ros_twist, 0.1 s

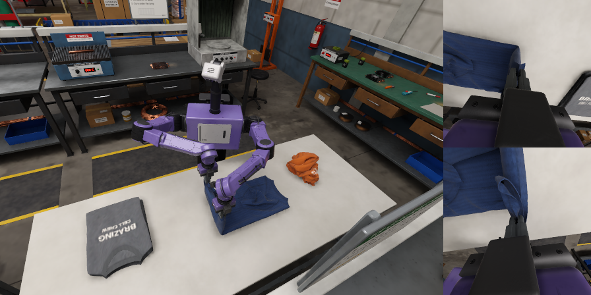R 404 -37 1008, -1 0 -100, 38 -92 0, 5. L 611 37 1013, 0 0 -100, 38 -93 0, 8. Base. Camera 1129 -51 1909, -74 8 -67, 4 100 7

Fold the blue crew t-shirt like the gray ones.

right_twist: {linear: {x: -0.011, y: 0.042, z: 0.061}, angular: {x: 0.00, y: 0.00, z: 0.00}}
right_gripper: {position: 0.000}
left_twist: {linear: {x: -0.021, y: 0.037, z: 0.061}, angular: {x: 0.00, y: 0.00, z: 0.00}}
left_gripper: {position: 0.007}
cmd_vel: {linear: {x: 0.000, y: 0.000}, angular: {z: 0.00}}
